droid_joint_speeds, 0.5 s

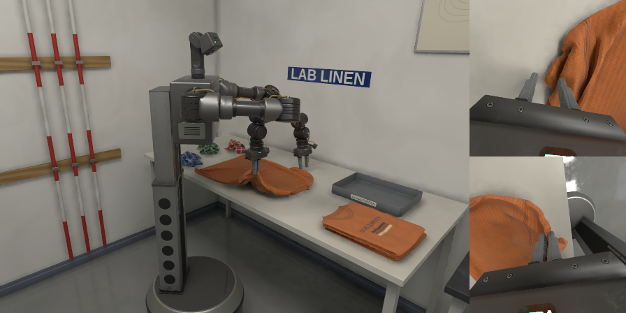R joints 89 -3 -107 122 -76 -10 78, 329 -22 147, 0 0 -100, -71 -71 0, 5. L joints 84 31 -126 64 -44 10 -102, 630 351 44, 13 -8 -99, -79 -61 -5, 40. Torso joints 824. Base. Camera 295 -1522 736, -4 95 -32, 100 5 1

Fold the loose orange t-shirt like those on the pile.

[0.00, 0.00, 0.00, 0.00, 0.00, 0.00, 0.00, 0.94, -0.10, -0.05, -0.01, -0.12, 0.06, 0.02, -0.03, 0.64, 0.000, 0.000, 0.000, 0.000]
